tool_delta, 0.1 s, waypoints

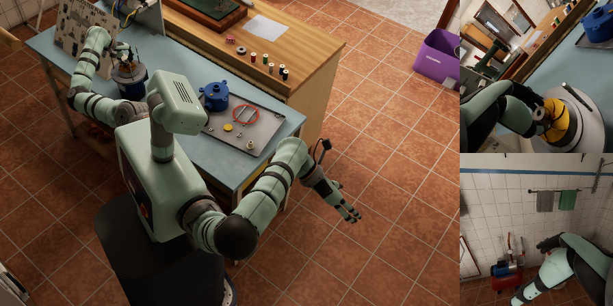R 315 958 596, 68 71 17, 26 -2 -96, 81, tips 13 -10 103, 18 89 104, 3 90 105. L -436 1245 1479, -1 100 -1, -64 -1 -77, 24, tips 12 -21 104, 21 -57 106, 5 -57 105. Base. Camera 1438, 1 79 62, 100 -1 0

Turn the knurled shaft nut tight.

R501500501500500500500i500500500 L500499499501500445502t500500500i500498500m500500500 B500500501
